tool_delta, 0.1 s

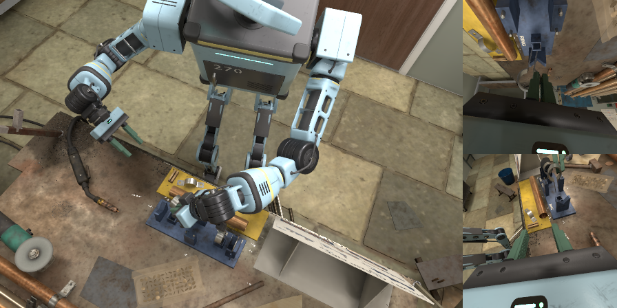R -236 984 617, 71 57 -42, -51 0 -86, 47. L -86 1005 418, -57 78 27, -60 -17 -78, 5. Base. Camera 1148, 7 85 52, 100 -8 0

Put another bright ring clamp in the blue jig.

R500500500 L501511508501501476495 B500500500
